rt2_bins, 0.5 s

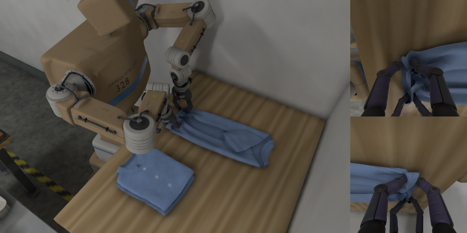R 284 -15 817, 3 34 -94, -100 9 0, 1, tips 0 -8 145, 0 9 147. L 293 96 817, 1 9 -100, 100 -9 0, 0, tips 0 8 145, 0 -9 146. Base. Camera 622 -723 1744, -28 61 -74, 92 39 -2

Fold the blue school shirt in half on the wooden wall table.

0 140 128 141 128 128 128 255 128 128 128 128 128 128 140 127 140 126 128 128 255 128 128 128 128 128 128 128 128 128
